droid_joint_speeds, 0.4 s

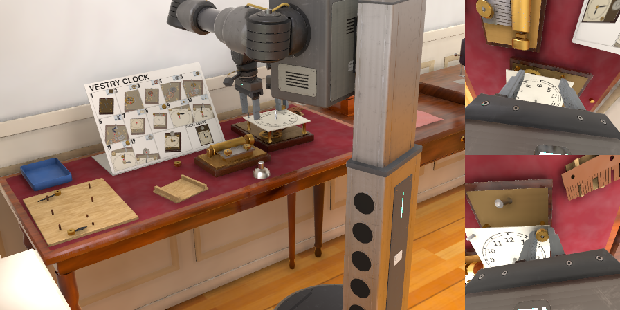R joints 93 37 -117 121 -67 -11 1, 422 -254 90, 0 0 -100, -17 -99 0, 24. L joints 94 -10 -110 96 -66 2 85, 414 -70 120, -1 -6 -100, 93 -36 1, 70. Torso joints 762. Base. Camera -760 1301 738, 62 -68 -39, -75 -66 -5

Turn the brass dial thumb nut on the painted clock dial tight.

[-0.03, 0.01, 0.06, 0.00, -0.05, -0.01, 2.09, 1.00, 0.00, 0.00, 0.00, 0.00, 0.00, 0.00, 0.00, 0.36, -0.003, 0.000, 0.000, 0.000]
